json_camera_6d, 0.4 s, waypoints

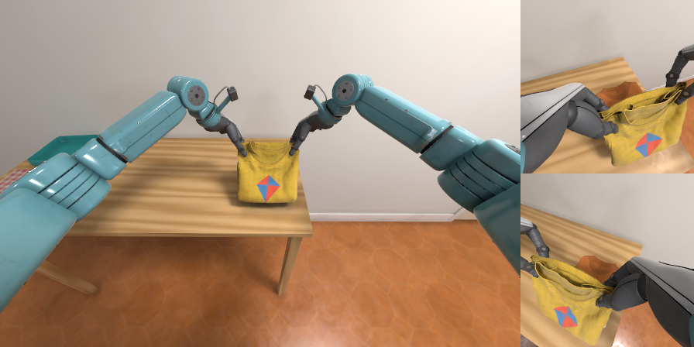R 98 -72 571, -48 82 30, -4 -36 93, 2, tips 15 36 126, 21 53 126, 6 54 127. L -51 -68 567, 51 79 33, 4 36 -93, 2, tips 15 -37 125, 21 -53 126, 6 -54 126. Base. Head 0 43. Camera 530, 0 -73 -68
{"right": {"position": [0.098, -0.072, 0.571], "rotation": [-0.875, -0.439, -0.206, -0.038, -0.362, 0.931], "gripper": 0.002, "thumb": [0.015, 0.036, 0.126], "index": [0.021, 0.053, 0.126], "middle": [0.006, 0.054, 0.127]}, "left": {"position": [-0.051, -0.068, 0.567], "rotation": [0.859, -0.488, -0.153, 0.041, 0.364, -0.931], "gripper": 0.002, "thumb": [0.015, -0.037, 0.125], "index": [0.021, -0.053, 0.126], "middle": [0.006, -0.054, 0.126]}, "base": [0.000, 0.000, 0.000], "head": [0.001, 0.752]}

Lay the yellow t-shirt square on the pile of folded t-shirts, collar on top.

{"right": {"position": [0.098, -0.077, 0.606], "rotation": [-0.875, -0.458, -0.157, -0.037, -0.260, 0.965], "gripper": 0.000, "thumb": [0.020, 0.081, 0.102], "index": [0.018, 0.026, 0.112], "middle": [0.005, 0.038, 0.118]}, "left": {"position": [-0.052, -0.073, 0.602], "rotation": [0.856, -0.507, -0.100, 0.042, 0.261, -0.965], "gripper": 0.000, "thumb": [0.021, -0.079, 0.103], "index": [0.019, -0.027, 0.111], "middle": [0.005, -0.038, 0.117]}, "base": [0.000, 0.000, 0.000], "head": [0.002, 0.752]}
